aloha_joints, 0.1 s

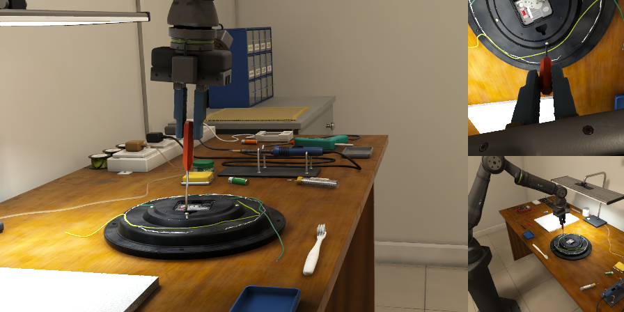R joints -34 41 75 0 58 -104, 533 349 180, 9 6 -99, -66 -74 -10, 15. Camera -368 753 326, 87 -46 -19, -48 -88 -5
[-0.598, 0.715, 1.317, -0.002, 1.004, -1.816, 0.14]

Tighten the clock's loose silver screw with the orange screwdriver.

[-0.596, 0.718, 1.317, 0.001, 1.005, -1.693, 0.06]
